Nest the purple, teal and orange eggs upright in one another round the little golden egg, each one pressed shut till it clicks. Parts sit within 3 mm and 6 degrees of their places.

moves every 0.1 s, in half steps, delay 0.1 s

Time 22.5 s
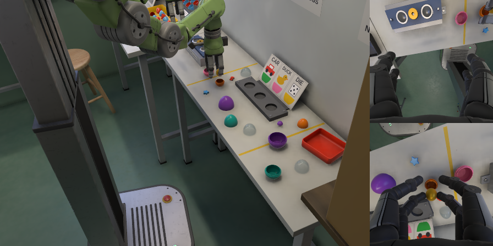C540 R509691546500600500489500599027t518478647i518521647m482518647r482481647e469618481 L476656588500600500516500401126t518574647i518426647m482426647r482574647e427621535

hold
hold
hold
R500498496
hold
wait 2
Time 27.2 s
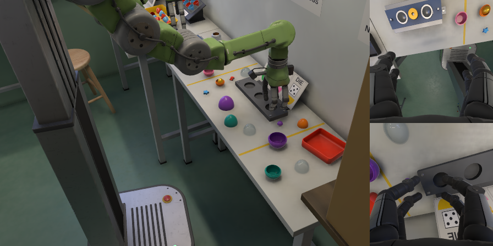C540 R557694493500600501488499599039t518472647i518527647m482528646r482473646e489618459 L476656588500600500516500401126t518574647i518426647m482426647r482574647e428621535

R550500442
R538502455
R526504467
R514504480
R505504488
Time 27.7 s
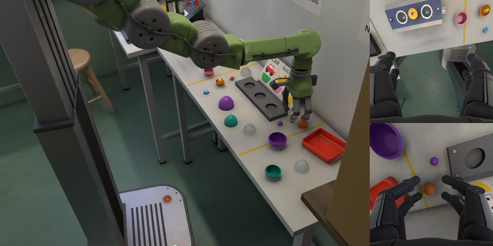C540 R570695479500600501488499599039t518472647i518527647m482528646r482473646e499611455 L476656588500600500516500401126t518574647i518426647m482426647r482574647e427621535

R502502495
hold
hold
hold
hold
R501510502
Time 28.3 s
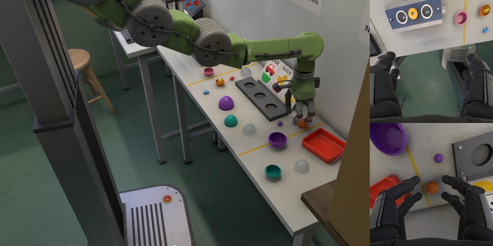C540 R571696478500600500489500599039t518472647i518527647m482528646r482473646e500610455 L476656588500600500516500401126t518574647i518426647m482426647r482574647e427621535

R505524502498502501500e528476511
R505528502e537464513
R503526501e535458512
R497516499e524464508
R495508498e513478503
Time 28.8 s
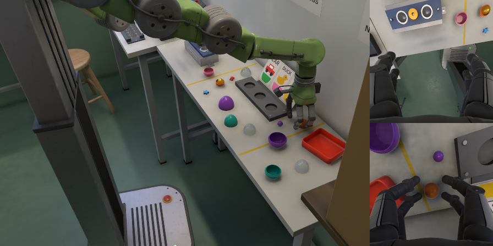C540 R572702479499600499489500599039t518472647i518527647m482528646r482473646e507603457 L476656588500600500516500401126t518574647i518426647m482426647r482574647e428621535

R495502498e504490500
Re502496499
hold
hold
hold
hold
